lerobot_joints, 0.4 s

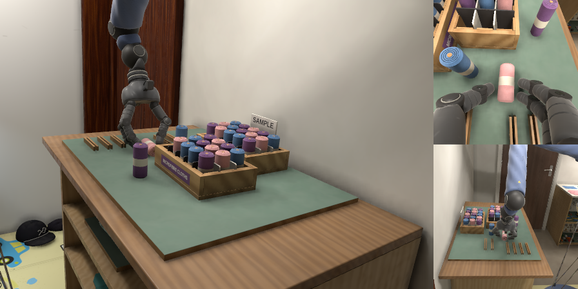R joints 105 -18 -129 100 -76 13 6, 591 102 43, 12 -50 -86, -97 -24 0, 45, tips 0 -34 176, 15 33 178, -15 34 178. Torso joints 716. Base. Camera 479 -918 339, 29 92 -28, 96 -28 8
{"j1.pos": 105.3, "j2.pos": -17.8, "j3.pos": -128.6, "j4.pos": 99.7, "j5.pos": -76.1, "j6.pos": 12.6, "j7.pos": 6.1, "grip.pos": 30, "thumb_x.pos": 0.0, "thumb_y.pos": -34.4, "thumb_z.pos": 176.1, "index_x.pos": 15.2, "index_y.pos": 33.4, "index_z.pos": 178.2, "middle_x.pos": -15.2, "middle_y.pos": 33.5, "middle_z.pos": 177.9, "t1.pos": 716.3, "forward.pos": 0.0, "left.pos": 0.0, "turn_left.pos": 0.0}

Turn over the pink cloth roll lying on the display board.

{"j1.pos": 105.2, "j2.pos": -17.8, "j3.pos": -128.6, "j4.pos": 99.8, "j5.pos": -76.0, "j6.pos": 12.4, "j7.pos": 6.1, "grip.pos": 24, "thumb_x.pos": 0.0, "thumb_y.pos": -30.4, "thumb_z.pos": 177.1, "index_x.pos": 15.2, "index_y.pos": 28.4, "index_z.pos": 178.2, "middle_x.pos": -15.2, "middle_y.pos": 28.6, "middle_z.pos": 177.9, "t1.pos": 716.4, "forward.pos": 0.0, "left.pos": 0.0, "turn_left.pos": 0.0}
